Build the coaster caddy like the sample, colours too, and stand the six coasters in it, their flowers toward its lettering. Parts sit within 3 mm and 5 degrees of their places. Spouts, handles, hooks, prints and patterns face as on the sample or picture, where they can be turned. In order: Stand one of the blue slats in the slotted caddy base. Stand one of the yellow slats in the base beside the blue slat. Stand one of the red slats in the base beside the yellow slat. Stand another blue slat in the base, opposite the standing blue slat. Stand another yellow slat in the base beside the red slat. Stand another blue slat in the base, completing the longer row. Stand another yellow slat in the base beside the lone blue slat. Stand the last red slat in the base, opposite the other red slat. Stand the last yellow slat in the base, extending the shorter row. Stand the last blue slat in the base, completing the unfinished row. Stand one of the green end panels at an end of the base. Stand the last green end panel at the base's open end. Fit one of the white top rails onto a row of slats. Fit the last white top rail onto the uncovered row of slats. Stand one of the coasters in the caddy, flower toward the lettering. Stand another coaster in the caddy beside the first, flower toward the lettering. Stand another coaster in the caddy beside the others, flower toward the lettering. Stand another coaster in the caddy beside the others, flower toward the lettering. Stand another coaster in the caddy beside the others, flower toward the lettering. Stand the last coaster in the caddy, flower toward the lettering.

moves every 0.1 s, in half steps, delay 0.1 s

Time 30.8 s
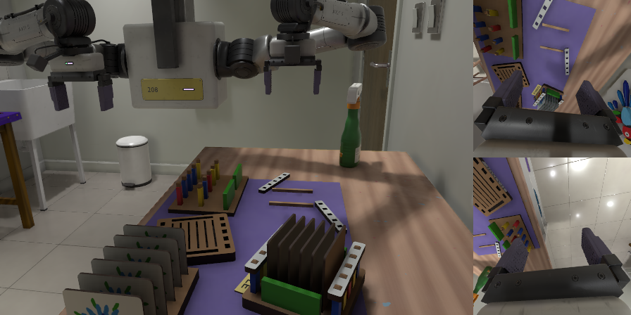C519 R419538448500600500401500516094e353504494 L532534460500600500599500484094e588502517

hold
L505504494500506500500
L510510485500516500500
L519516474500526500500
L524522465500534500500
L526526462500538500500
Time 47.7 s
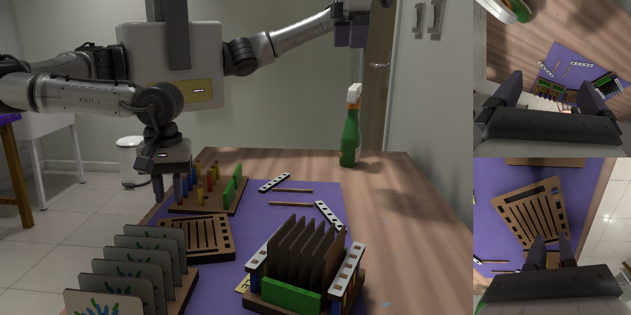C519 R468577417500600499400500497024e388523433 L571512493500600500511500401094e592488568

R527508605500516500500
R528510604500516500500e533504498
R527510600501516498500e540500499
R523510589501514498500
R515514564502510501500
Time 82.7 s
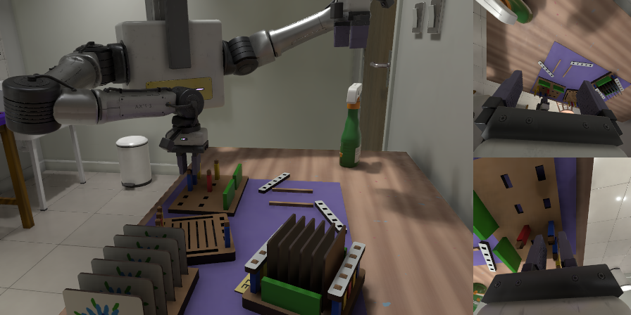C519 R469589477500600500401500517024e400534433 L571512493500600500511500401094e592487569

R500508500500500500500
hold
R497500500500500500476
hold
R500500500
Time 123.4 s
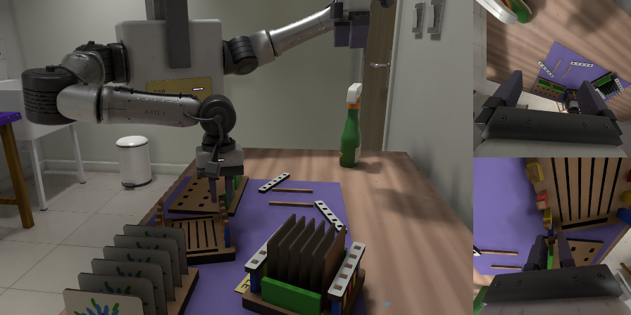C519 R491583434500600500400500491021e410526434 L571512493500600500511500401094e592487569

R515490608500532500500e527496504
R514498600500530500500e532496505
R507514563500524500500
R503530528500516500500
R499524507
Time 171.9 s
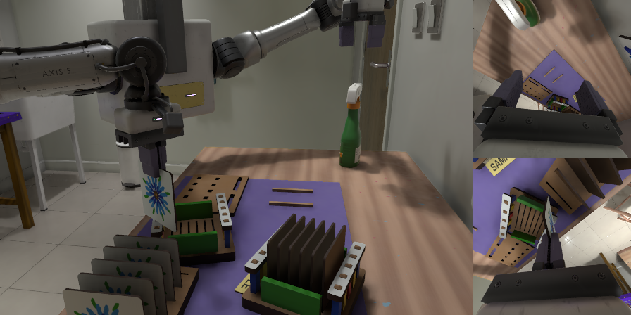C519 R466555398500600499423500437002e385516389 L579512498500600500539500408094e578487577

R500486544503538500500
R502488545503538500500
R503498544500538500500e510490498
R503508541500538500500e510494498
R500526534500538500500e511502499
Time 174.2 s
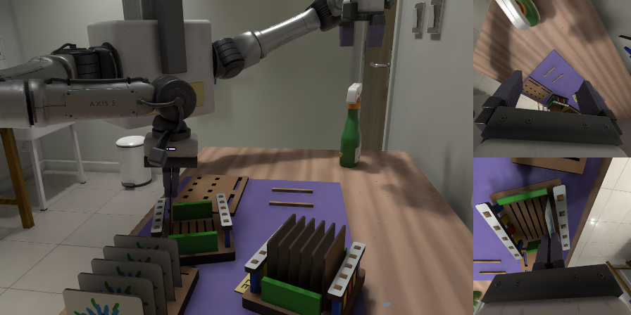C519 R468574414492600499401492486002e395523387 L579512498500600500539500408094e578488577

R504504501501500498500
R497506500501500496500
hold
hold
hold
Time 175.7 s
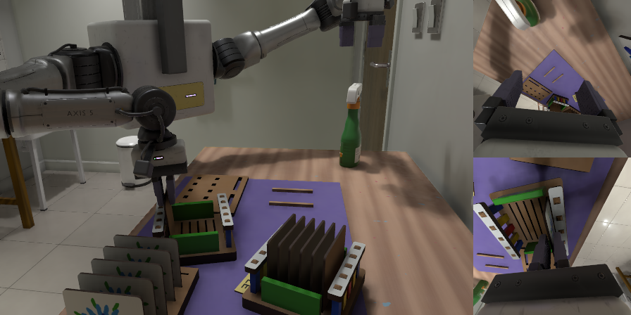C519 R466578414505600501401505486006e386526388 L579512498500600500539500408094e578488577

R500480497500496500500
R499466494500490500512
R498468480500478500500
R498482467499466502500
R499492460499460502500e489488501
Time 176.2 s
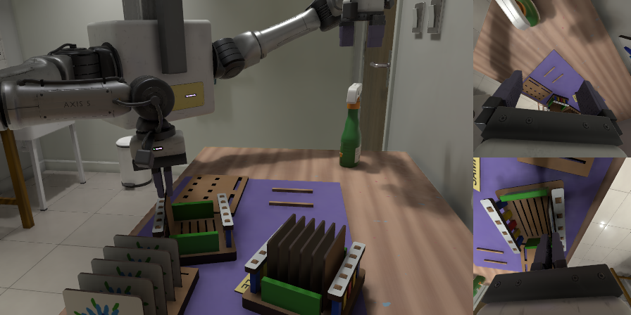C519 R466572412505600501402505479005e385524389 L579512498500600500539500408094e578488577

R499498457499460502500
R499498457499462502500
R499498457499462502500
R499498457499460502500
R499498457497460500500
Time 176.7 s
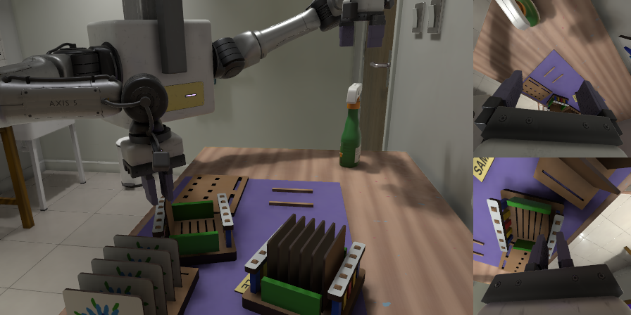C519 R465571401503600502416504446017e383522389 L579512498500600500539500408094e578487577

R499498457497460500500
R499498457499460502500
R499500457499460502500
R499500457499462502500
R499498457497462500500
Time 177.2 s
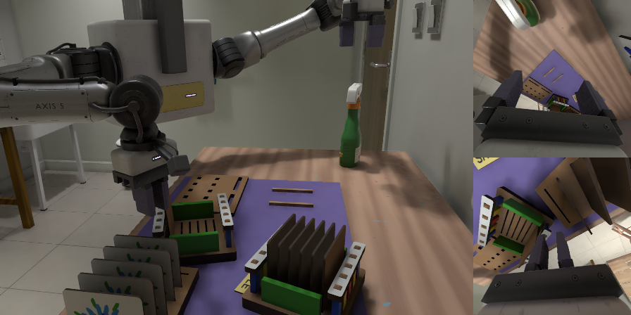C519 R465571389502600502444502417017e382522389 L579512498500600500539500408094e578487577

R499498457497460500500e504492498
R499500457499460502500
R500500459499462502500
R500508472499470502500
R500516484497478500500
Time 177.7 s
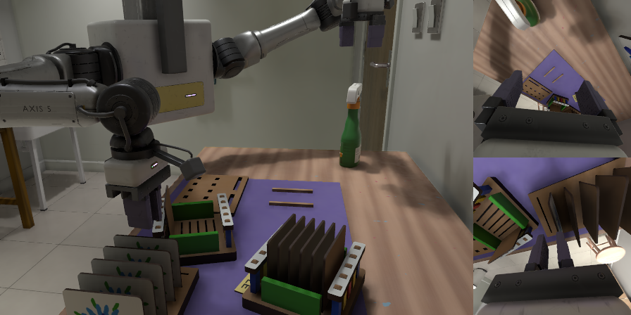C519 R464571378500600501475501403017e383521389 L579512498500600500539500408094e578487577

R499514494
R498506499500496500500
hold
hold
hold
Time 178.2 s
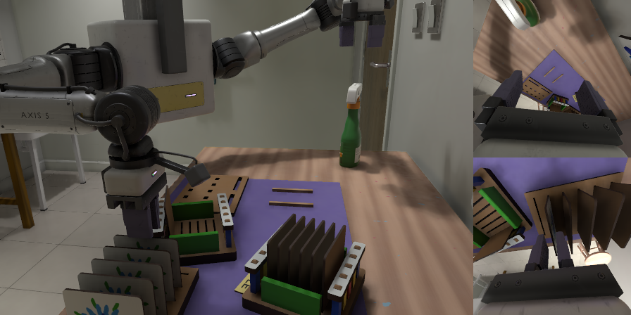C519 R464573377500600500483500401017e383522389 L579512498500600500539500408094e578487577

R500512500
R500524500
R500530500
R500524500
R500514500
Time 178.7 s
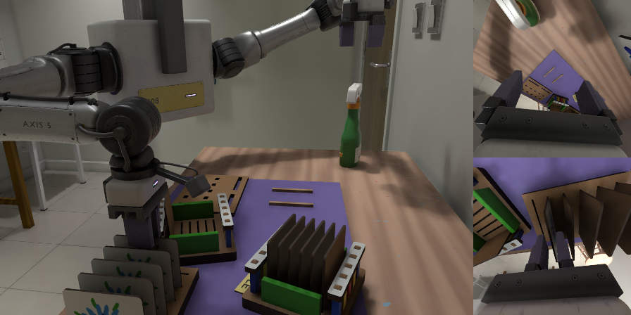C519 R464577377500600500483500402017e383524389 L579512498500600500539500408094e578487577

hold
hold
R500500500500500500482
hold
hold
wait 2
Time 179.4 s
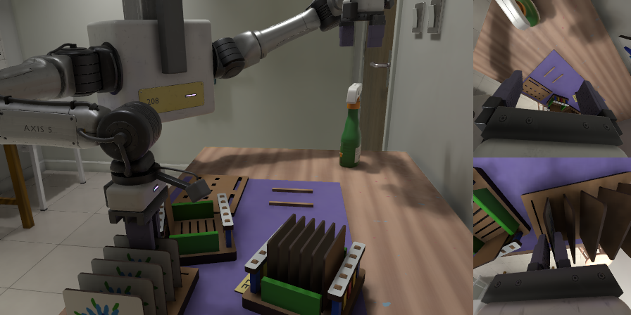C519 R464579377500600500483500402004e383525389 L579512498500600500539500408094e578487577

hold
R500496500
R500472500500502500500
R500446500500508500500
R500432500500520500500
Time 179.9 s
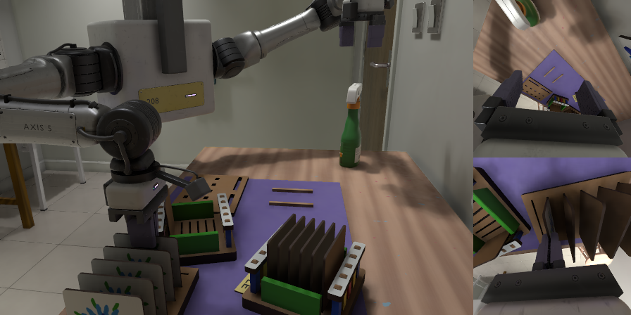C519 R464575377500600500482500402002e383523389 L579512498500600500539500408094e578487577

R502432504500534500500e500470500 Le500500500
R505440519500540500500e503472500
R506448536500540500500e506478499
R509458549500540500500e506484499
R509462554500540500500e506482499
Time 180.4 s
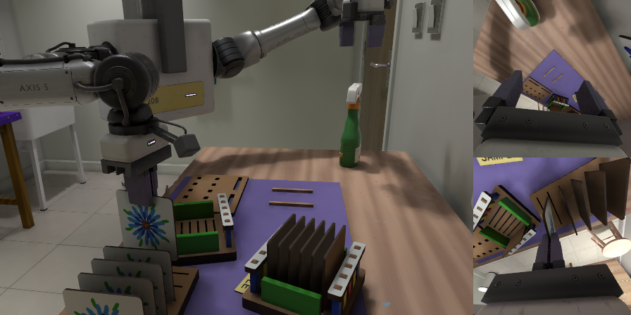C519 R465560381500600500456500410002e383517389 L579512498500600500539500408094e578487577

R508464556502540501500
R510462557502540501500
R513462557500540500500
R511462556500540500500
R508464556500540500500
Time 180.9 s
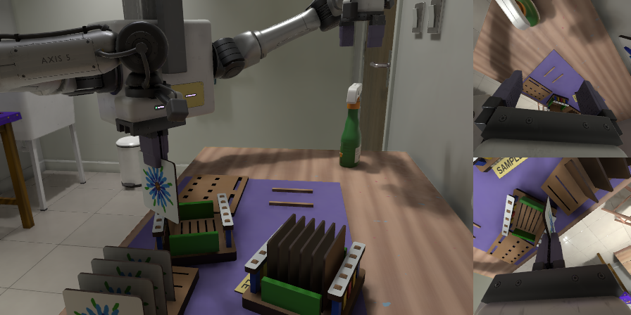C519 R468549397500600499424500435002e388512388 L579512498500600500539500408094e578487577

R510464557500540500500
R511468559503540500500
R510480557503540500500
R507512548500540500500e517492498
R506544534500540500500e514502499
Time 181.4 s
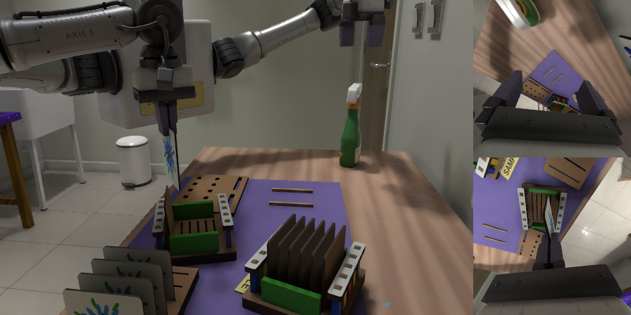C519 R471542412500600500406500466002e393507388 L579512498500600500539500408094e578487577

R503570515500532500500
R502586504500522500500
R503600500499512507500
R507600501498504512500
R509580502498500512500
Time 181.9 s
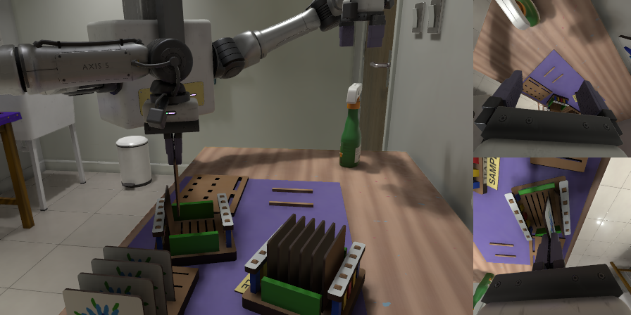C519 R471560415498600500401498487002e396514387 L579512498500600500539500408094e578487577

R507554501498498509500
R503526500
R500508500
R500500500
hold
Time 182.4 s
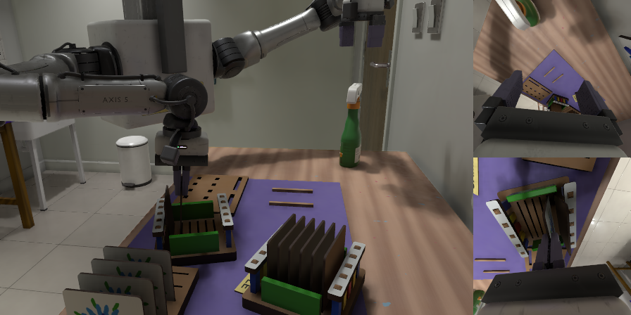C519 R473573415491600499401491486002e401520387 L579512498500600500539500408094e578487577

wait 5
R500504500
R500508500
R506506502
R512502502
R504504501501500498500
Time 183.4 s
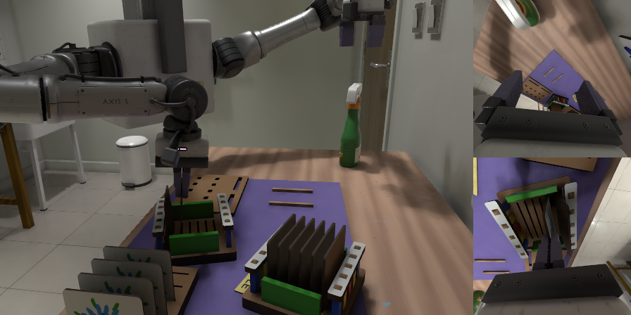C519 R473574415491600499401491486002e401520387 L579512498500600500539500408094e578487577

R496506499501500496500
hold
hold
hold
R493506499502500491500
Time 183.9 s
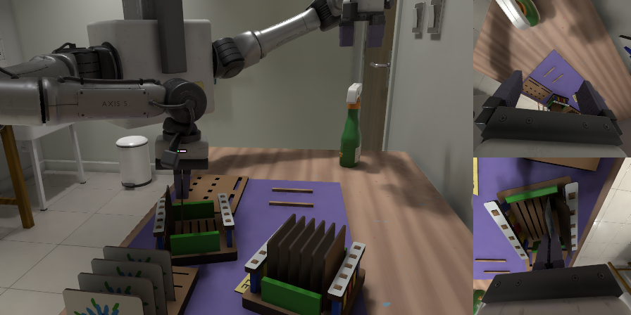C519 R473575415493600499401493486002e400521387 L579512498500600500539500408094e578487577

R487512497503500484500
R486514499502500481500
R490510500501500486510
R496506499501500493506
R498498499
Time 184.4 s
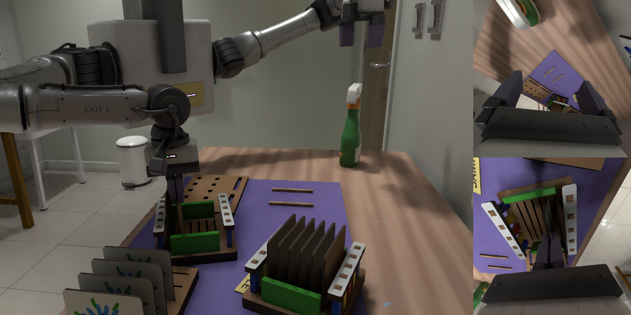C519 R471577415505600500401505486002e391524387 L579512498500600500539500408094e578487577

R498480499500496500500e500482500
R498462496500490500506
R495466478500478500500
R493482458499468502500
R494494448499462502500
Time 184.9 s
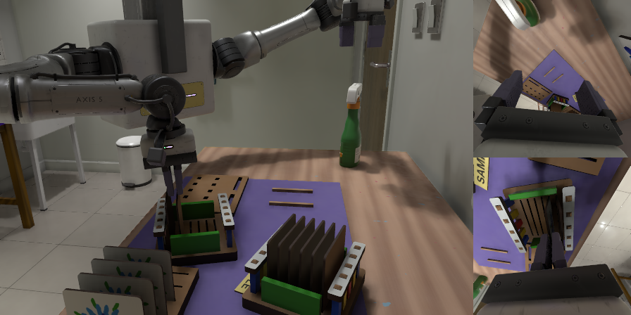C519 R470572412505600501403505475005e389520388 L579512498500600500539500408094e578487577

R492498447499460502500
R492500447499460502500
R492500447499460502500
R492498447499460502500
R492498447499460502500
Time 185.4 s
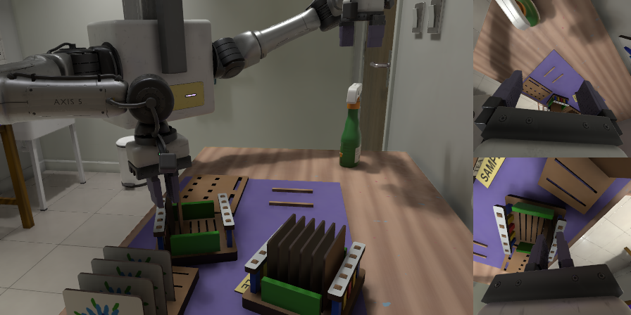C519 R468571399504600502416504446018e385520388 L579512498500600500539500408094e578487577

R491498448499460502500
R491498448497460500500
R492498447497462500500
R492498447499462502500e497492500 Le500500500
R492498447499460502500
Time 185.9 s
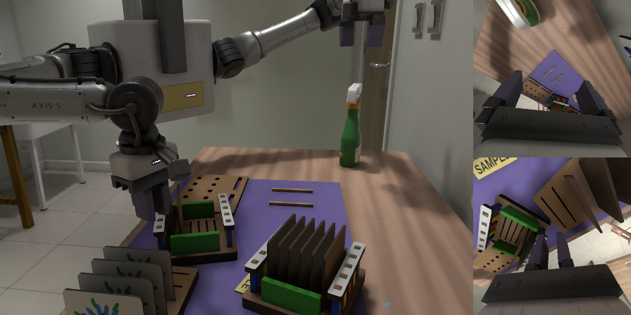C519 R465571385502600501441502420018e383520389 L579512498500600500539500408094e578487577

R492498447496460502500
R492498447496460502500
R492500450499462502500
R495508465499470502500
R497516482499478502500
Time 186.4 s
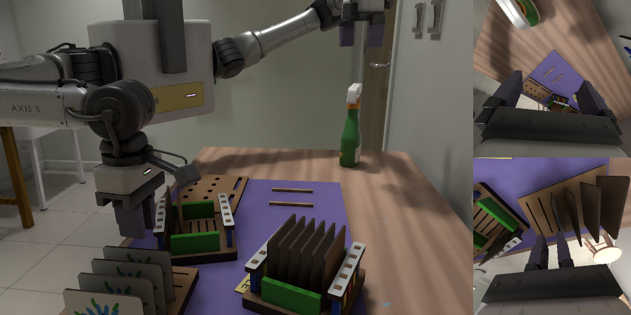C519 R463570371500600500472501404018e383519389 L579512498500600500539500408094e578487577

R499514494
R500506497500496500500
hold
hold
hold
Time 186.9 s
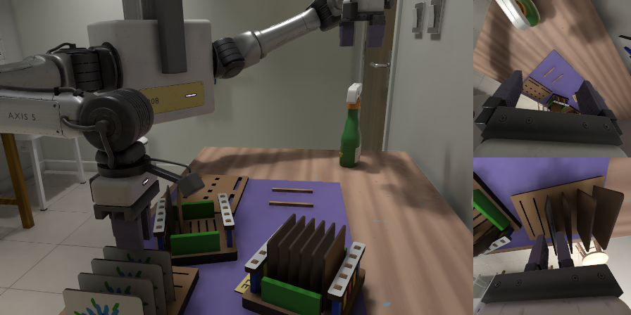C519 R463573369500600500483500402018e384520389 L579512498500600500539500408094e578487577

R499512502
R499524502
R499530502
R502526501
R500516500
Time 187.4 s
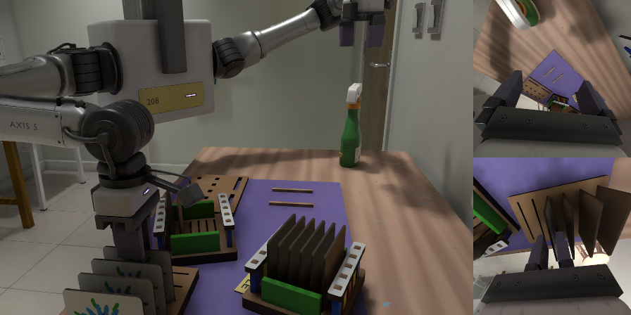C519 R463578369500600500483500402018e384523389 L579512498500600500539500408094e578487577

R500506500
hold
R500500500498500499482
hold
hold
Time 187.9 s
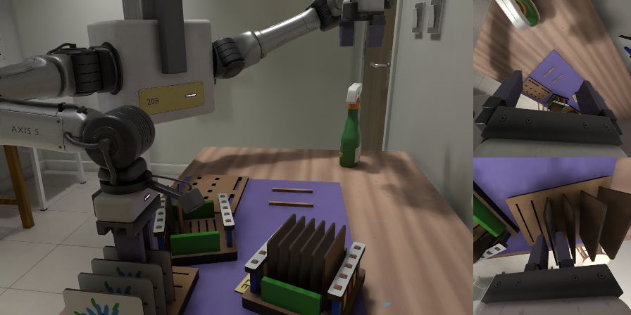C519 R463579369500600499482499402018e384523389 L579512498500600500539500408094e578487577

hold
hold
hold
R500496500
R500472500500502500500
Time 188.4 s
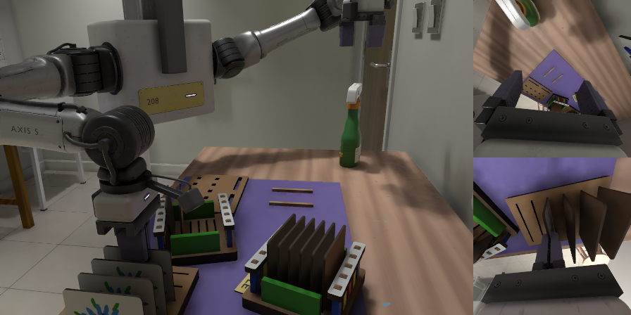C519 R463579369500600499482499402002e384523389 L579512498500600500539500408094e578487577

R500446500500506500500e497474500 Le500500500
R502430504502520501500
R504430514502534501500
R510442535500540500500
R515454554500540500500
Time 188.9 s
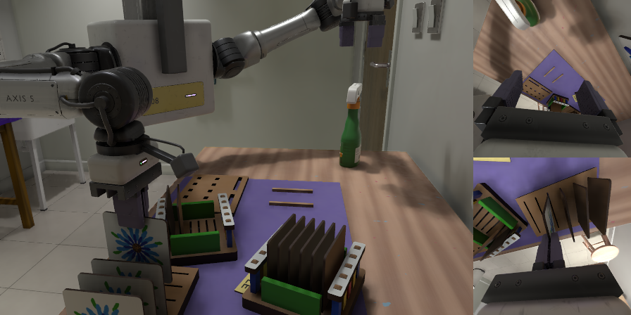C519 R463564371500600500466500406002e383518389 L579512498500600500539500408094e578487577

R516462565500540500500
R518462566501540498500
R518462566501540498500
R517462564500540500500e518472500
R517464564502540501500
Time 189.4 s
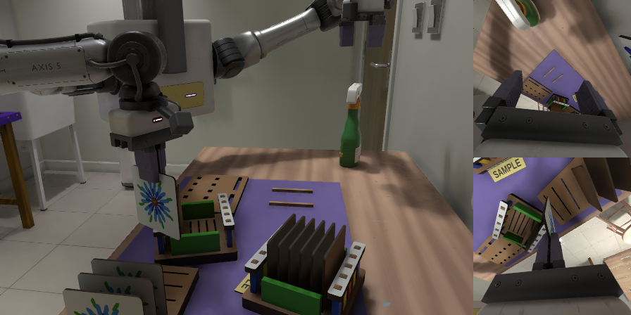C519 R468554388501600499435500424002e385514389 L579512498500600500539500408094e578487577

R517462564502540501500
R518462566501540498500
R518462566501540498500
R518466566500540500500
R517474564500540500500
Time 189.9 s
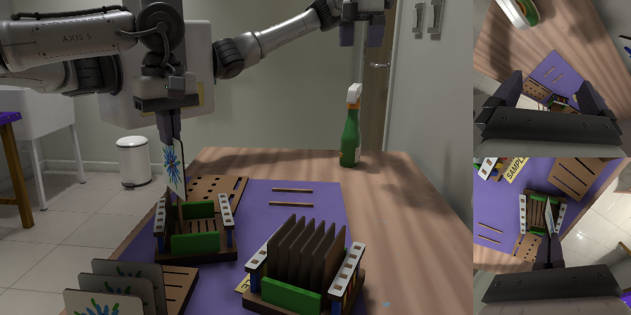C519 R473543406500600499410500456002e394505388 L579512498500600500539500408094e578488577

R515506554500540500500
R512542541502540501500
R507574524503532500500
R504590508500522500500e508538494
R503602500498512506500e519536495
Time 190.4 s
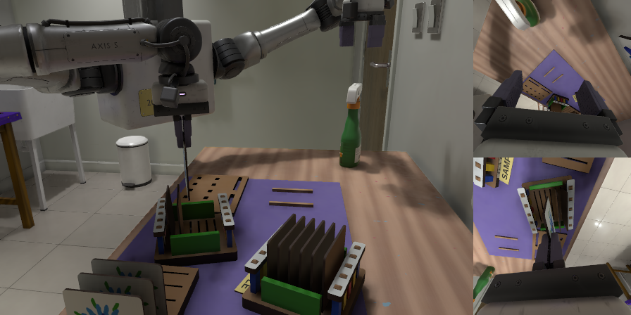C519 R476555415500600500401500485002e399509387 L579512498500600500539500408094e578488577

R507600501498504512500
R509580502498500512500
R506554502498500509500
R503526500
hold
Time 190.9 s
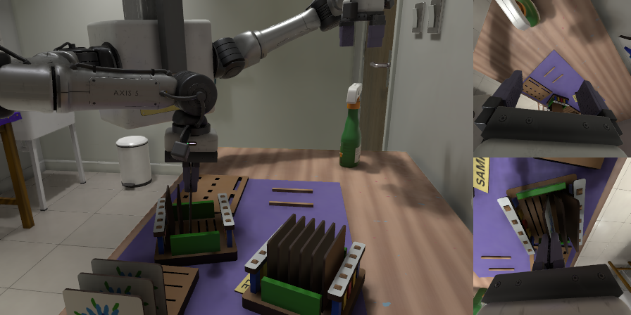C519 R477573416492600499401491487002e405516387 L579512498500600500539500408094e578487577

hold
hold
R500500500
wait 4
R500504500502500501500
R501508498
R507506501
R510504500
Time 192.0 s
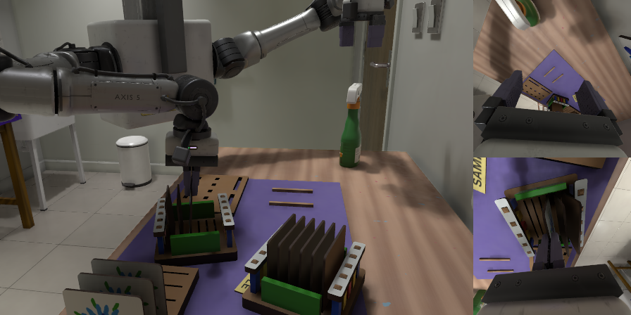C519 R478574416491600499401491487002e407517387 L579512498500600500539500408094e578487577

R504506501500500497500
R496506499501500496500
R494504501501500496500
hold
hold
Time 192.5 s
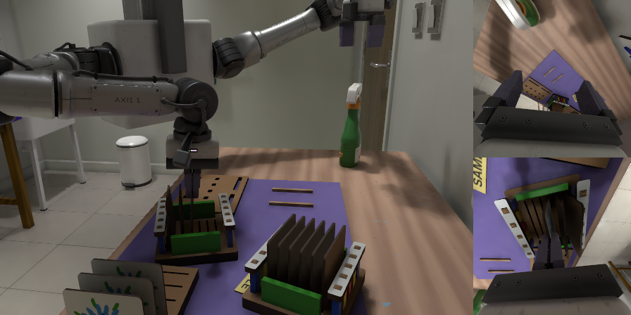C519 R478575416493600499401493487002e406518387 L579512498500600500539500408094e578488577

hold
R493506499502500491500
R487512497503500484500
R484514497502500481500
R490510500501500486510
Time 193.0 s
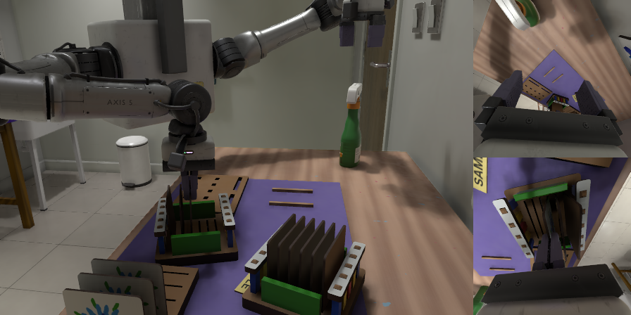C519 R476577415500600500401500486002e399520387 L579512498500600500539500408094e578488577

R496504499501500493506
R498498499
R498478499500494500500
R498454496500488500500
R497442485499478502500
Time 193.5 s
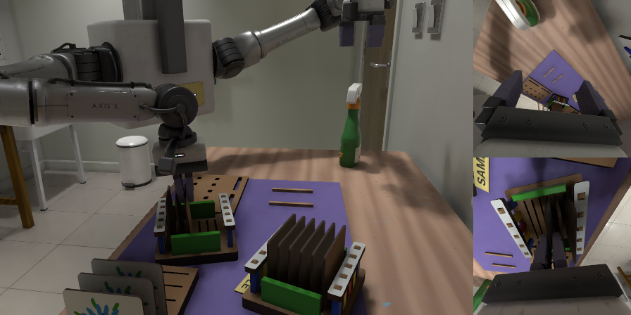C519 R475576415506600501401506485005e396520387 L579512498500600500539500408094e578488577

R494446469499468502512
R490466453499462502500e476480504
R484484440499460502500
R484498435499460502500
R484504432499460502500
